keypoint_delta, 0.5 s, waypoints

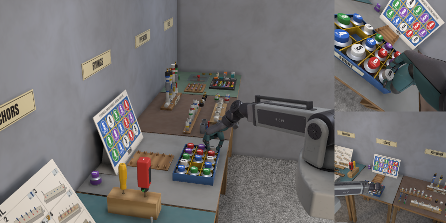R 215 787 1531, -2 100 -1, -99 -2 16, 28, tips 15 25 122, 24 69 123, 6 69 123, -8 28 64, -17 31 56. Base. Camera 1639, 0 36 93, 100 1 0

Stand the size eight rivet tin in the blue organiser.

R493473497509501500492500502t500497500i500505500m500504500r500501505l500500505 B500500500
